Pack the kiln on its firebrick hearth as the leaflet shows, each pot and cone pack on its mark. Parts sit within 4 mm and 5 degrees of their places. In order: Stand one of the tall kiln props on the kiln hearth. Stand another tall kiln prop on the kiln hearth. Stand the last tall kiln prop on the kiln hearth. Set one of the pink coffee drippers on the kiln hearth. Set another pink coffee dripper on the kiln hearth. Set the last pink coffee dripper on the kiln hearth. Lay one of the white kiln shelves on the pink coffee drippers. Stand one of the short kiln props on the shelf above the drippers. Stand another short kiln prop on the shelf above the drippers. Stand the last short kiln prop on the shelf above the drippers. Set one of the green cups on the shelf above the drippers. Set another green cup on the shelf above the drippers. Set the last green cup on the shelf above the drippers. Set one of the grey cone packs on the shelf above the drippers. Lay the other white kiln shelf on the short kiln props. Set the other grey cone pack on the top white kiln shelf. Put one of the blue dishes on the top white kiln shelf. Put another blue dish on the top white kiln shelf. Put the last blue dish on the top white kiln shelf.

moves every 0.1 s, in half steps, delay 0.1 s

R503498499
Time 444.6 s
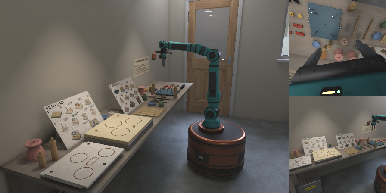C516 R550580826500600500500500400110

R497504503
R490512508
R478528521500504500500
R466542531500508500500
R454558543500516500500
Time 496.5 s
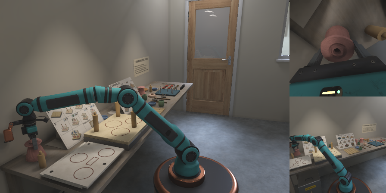C516 R335647513500600500560500420091

R531422499
R559412496499504502500
R586414495500506500500
R612422496500510500500
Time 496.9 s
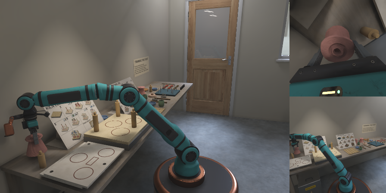C516 R338637513500600500560500420091

R625432500500514500500
R633444508498518499500
R636452515498522499500
R637460527500524500500
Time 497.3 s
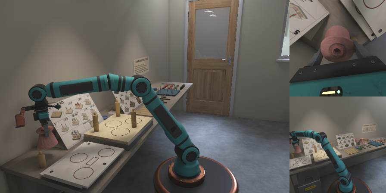C516 R358626513500600500554500416091

R636466535500526500500
R634474548500526500500
R631480555500528500500
R630482561500528500500
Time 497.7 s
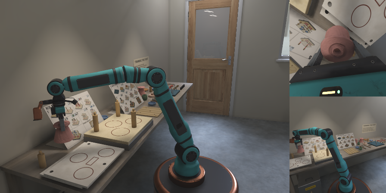C516 R380621518500600500541500409091

R629484565500528500500
R628484567500526500500
R627484569500526500500
R625484572501526498500
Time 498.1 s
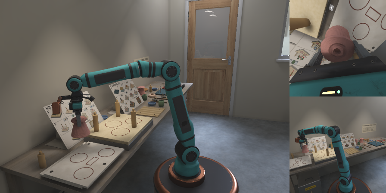C516 R402619528499600500525500403091

R622484575500526500500
R616484583500526500500
R608486591500526500500
R595486605501528498500
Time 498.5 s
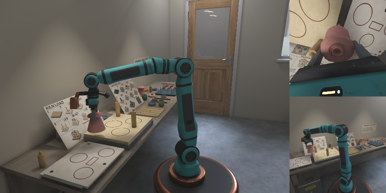C516 R422617540500600500510500401091

R577488616501526498500
R554490628501526498500
R535494637500522500500
R515498641502520501500
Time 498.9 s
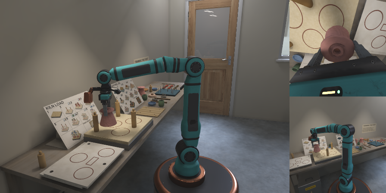C516 R436616559500600499495499400091

R505502639502514501500
R499510627503510499500
R496522610503508499500
R496536582
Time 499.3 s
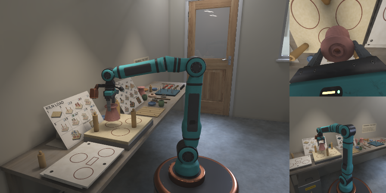C516 R438617582500600499485499401091

R496544553
R497542527
R500536511
R501520503
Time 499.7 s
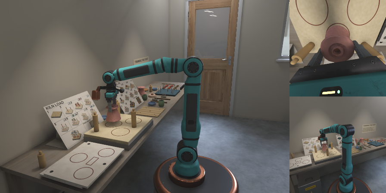C516 R438624593500600500482500402091

hold
hold
R500496500
hold
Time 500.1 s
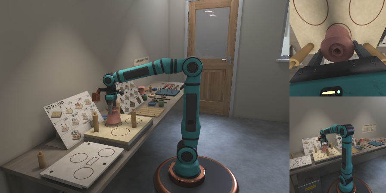C516 R438627593500600500482500402091

hold
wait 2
R502496496
hold
hold
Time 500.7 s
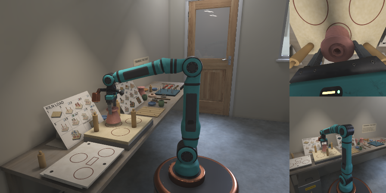C516 R437627593500600500482500402091

hold
hold
R502502496
R502508495
R502514495
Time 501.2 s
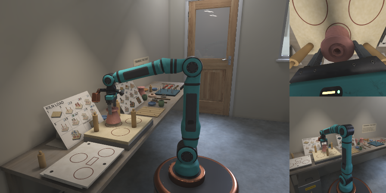C516 R437628593500600500482500402091

R502514495
R502512496
R501508498
R502506501
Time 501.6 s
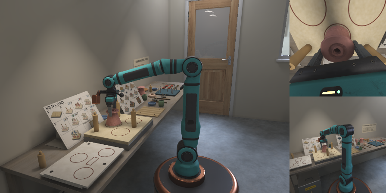C516 R437631592500600500483500402091

R502504501
R503502499
R503502499500500500518
hold
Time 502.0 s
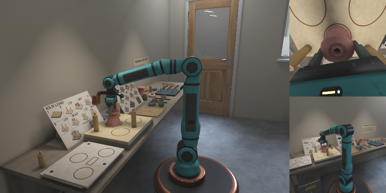C516 R437632592500600501482501402091

hold
hold
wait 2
R501482498
R503466499
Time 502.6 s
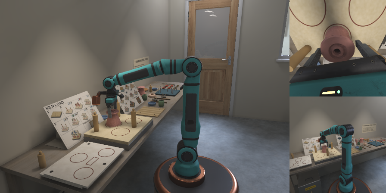C516 R437633592500600500482500402109

R502440501
R506426505
R518426519499498502500
R532438536500496500500
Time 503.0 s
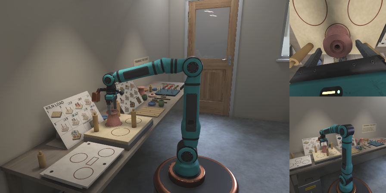C516 R438625592500600500482500402109

R552458565500490500500
R563476588500484500500
R569492610500476500500
R565500622500472500500
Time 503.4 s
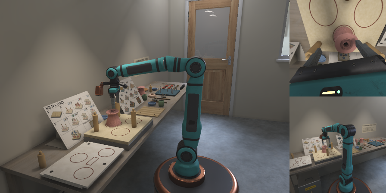C516 R444617601500600500487500401109

R554506632500468500500
R541510637501468498500
R528514642503468499500
R521518643503468499500
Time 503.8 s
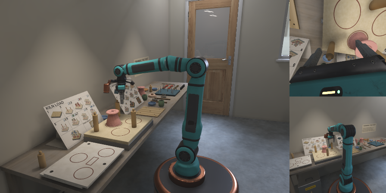C516 R454617622499600499504499400109

R518520644502468501500
R517520642502470501500
R517518633503474499500
R514516619503480499500
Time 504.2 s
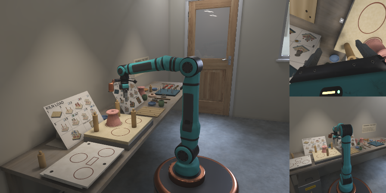C516 R457621646499600499522499403109

R512512600503486499500
R509510581
R508506561
R507504543
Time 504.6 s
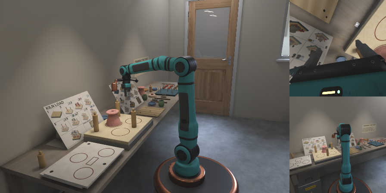C516 R459623665500600499532500405109

R504502524
hold
R502496501500498500500
R501496498
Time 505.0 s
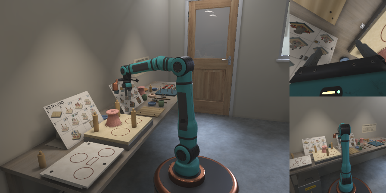C516 R459624670500600500532500405109

hold
hold
hold
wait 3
B499497500
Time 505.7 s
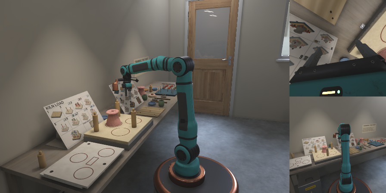C516 R459624670500600500533500406109

B496490500
B491478500
R503498499 B485466500
B481455501
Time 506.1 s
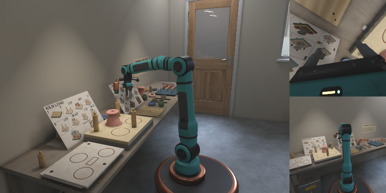C516 R461624676500600500533500406109

B478447501
B476441501
B473437500
B473436500
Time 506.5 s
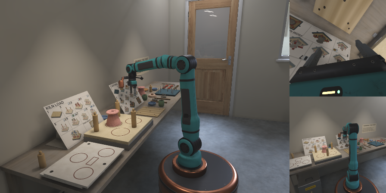C516 R470624697500600500533500406109

B473437500
B475441500
B478446500
B481455500
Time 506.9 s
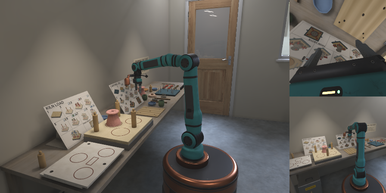C516 R481624722500600500533500406109

B485465500
B490477500
B495488500
hold
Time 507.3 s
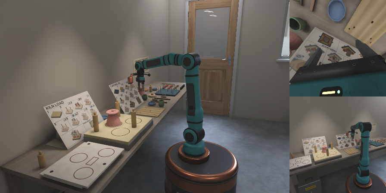C516 R487624735500600500533500406109

hold
hold
hold
R501490512
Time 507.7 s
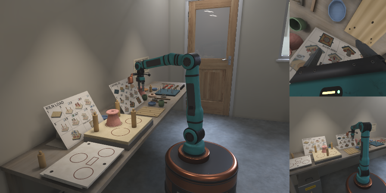C516 R487624735500600500533500406109

R500480524
R498466548
R497454565
R493442587
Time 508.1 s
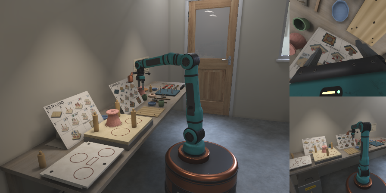C516 R486621740500600500533500406109

R489436602
R482436617
R476442625
R469456631
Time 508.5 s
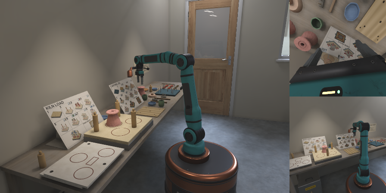C516 R484611757500600499533499406109

R465472636
R460490636
R454502635
R449516626
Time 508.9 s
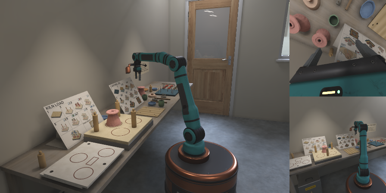C516 R477607780500600499533499406109

R445530616
R452552592
R462572569
R477590542
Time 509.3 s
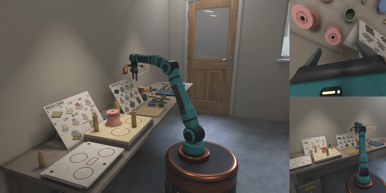C516 R469613799500600499533499406109

R487596523
R496592509
R499580502
R503560499
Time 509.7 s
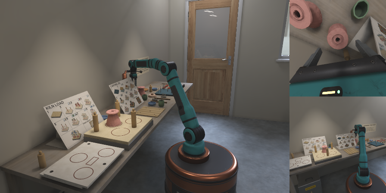C516 R466629803500600499533499406109

R502542496
R503522497
hold
hold
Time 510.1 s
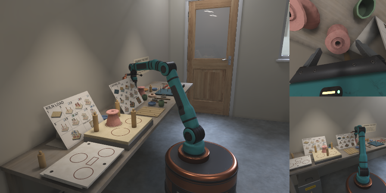C516 R466636803500600500533500406109

hold
R501510498
R501524498
R501542498
R502548496
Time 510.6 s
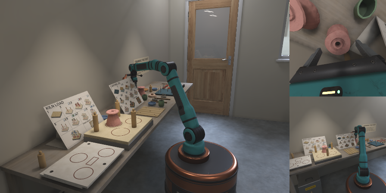C516 R466638803500600500533500406109

R503546497
R503536497
R503520499
hold
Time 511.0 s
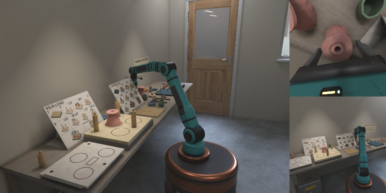C516 R466646803500600500533500406109

hold
hold
R501496498500500500460
R501496498500500500460
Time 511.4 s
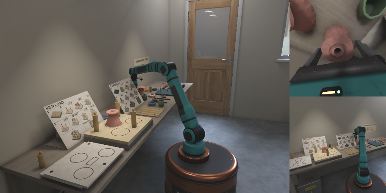C516 R466648803500600500533500406109

R501496498500500500460
R501496498500500500490
R501496498500500500490
R501496498500500500490
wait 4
R501482498
R501464498
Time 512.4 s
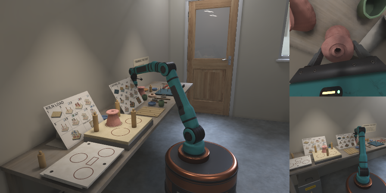C516 R466648803500600500533499406089

R503438499
R503414499
R504390502
R506372501502502501500
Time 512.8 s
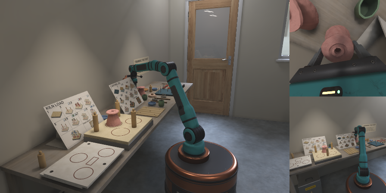C516 R466638803500600499533499406089

R517362497
R529358489
R550368477
R568380463
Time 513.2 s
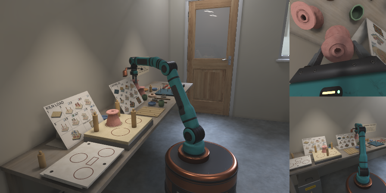C516 R469616803500600500532500405089

R584404441
R591424420500502500500
R583446399
R573462384
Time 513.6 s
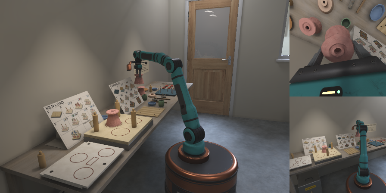C516 R482601793500600500532500405089

R551476369500502500500
R532484361
R514490357
R505496357500502500500
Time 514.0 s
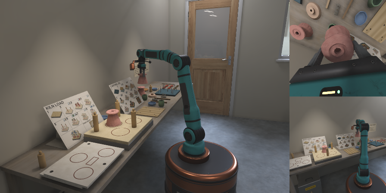C516 R490598772500600500531500405089

R499500357
R495502355
R491504355497502501500
R488504356
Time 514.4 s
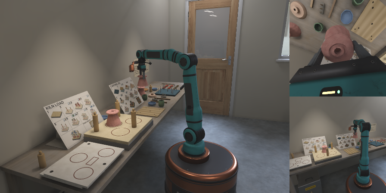C516 R490598748500600501530501405089

R488506356
R488508356500502500500
R486508356
R486508357500504500500
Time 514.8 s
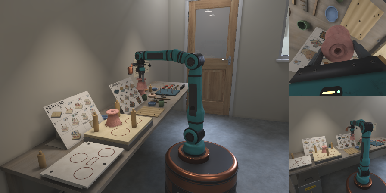C516 R488601724500600500529500404089

R484508357
R486510357
R484510357
R484510357499502502500
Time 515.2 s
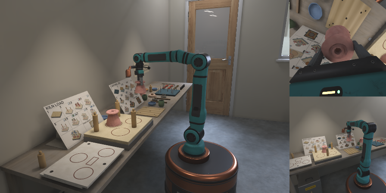C516 R485603700501600501527500404089

R484510357
R484510357
R483510358497502501500
R481512357
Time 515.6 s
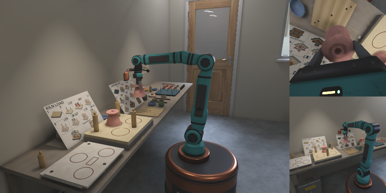C516 R483606676500600501526501404089

R481512357
R481514357500502500500
R483514358
R483516358
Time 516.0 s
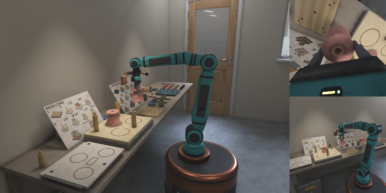C516 R479609653500600501525501403089

R483518358497502501500
R483518358
R482520360
R483524363
